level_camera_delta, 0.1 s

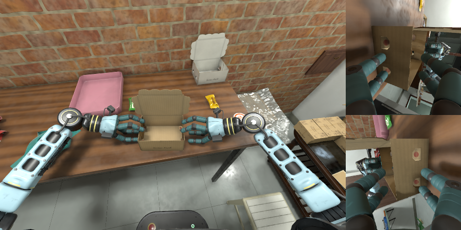R 59 476 294, -90 42 12, 42 91 -6, 60, tips 19 -38 131, 19 38 131, -19 38 131, -19 -37 131. L -133 475 299, 90 42 8, 42 -91 3, 60, tips 19 38 131, 19 -38 131, -19 -38 131, -19 38 131. Base. Head -2 52. Camera 546, 0 78 62, 100 0 0

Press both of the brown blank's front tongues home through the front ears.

R499500501500500500501t500500500i500500500m500501500r500500500 L500500499500499500500t500500500i500499500m500499500r500500500 B500500500
